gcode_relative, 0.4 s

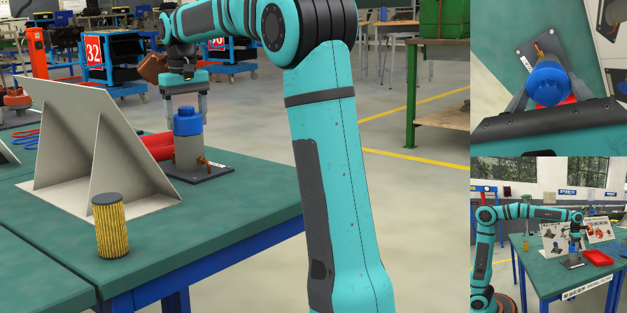R 708 -198 127, 0 1 -100, 25 97 1, 73. Base. Camera -379 616 423, 72 -64 -28, -67 -74 -6

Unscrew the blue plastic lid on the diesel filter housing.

G91 G1 X0.2 Y0.4 Z0.1 A-0.1 B0.2 C46.9 S63.4
